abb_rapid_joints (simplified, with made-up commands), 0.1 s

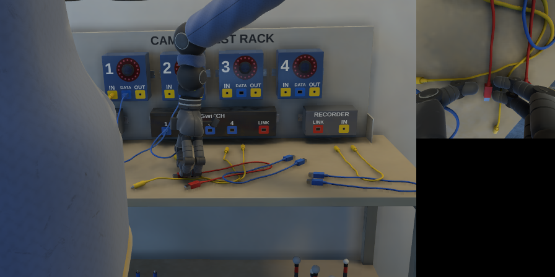R joints 96 43 -123 99 -59 8 -50, 729 -290 808, -10 10 -99, -97 -25 7, 25, tips 0 -25 158, 15 23 161, -15 23 160. Torso joints 747. Camera -501 -284 1294, 95 -5 -30, -6 -100 -3
MoveAbsJ [95.9,42.8,-123.0,98.6,-59.4,7.6,-49.6], v10, fine, tool0;
g_MoveTo 25.4;
Set_thumb [0.0,-24.6,158.3];
Set_index [15.2,23.4,160.6];
Set_middle [-15.2,23.2,160.4];
Set_torso [747.1];

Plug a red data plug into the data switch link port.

MoveAbsJ [95.5,43.0,-122.9,98.5,-59.0,7.3,-49.3], v30, fine, tool0;
Set_index [15.2,23.1,160.4];
Set_middle [-15.2,23.0,160.4];
